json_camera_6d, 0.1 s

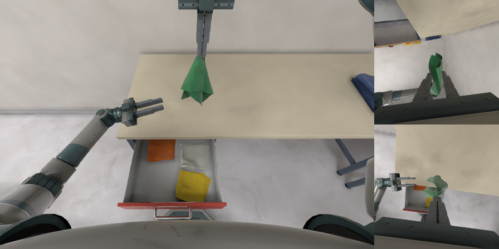R 44 -224 477, 0 57 82, 100 0 -1, 2. L -120 -91 694, 97 -25 -4, -18 -81 56, 33. Base. Head 0 55. Camera 1510, 0 -57 -82
{"right": {"position": [0.044, -0.224, 0.477], "rotation": [0.006, -0.823, 0.568, 1.000, 0.003, -0.005], "gripper": 0.002}, "left": {"position": [-0.120, -0.091, 0.694], "rotation": [0.167, 0.537, 0.827, -0.184, -0.807, 0.561], "gripper": 0.033}, "base": [0.000, 0.000, 0.000], "head": [0.001, 0.959]}

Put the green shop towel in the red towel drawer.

{"right": {"position": [0.041, -0.222, 0.475], "rotation": [0.153, -0.813, 0.562, 0.988, 0.123, -0.090], "gripper": 0.000}, "left": {"position": [-0.115, -0.089, 0.692], "rotation": [0.166, 0.532, 0.831, -0.227, -0.799, 0.557], "gripper": 0.033}, "base": [0.000, 0.000, 0.000], "head": [0.000, 0.959]}
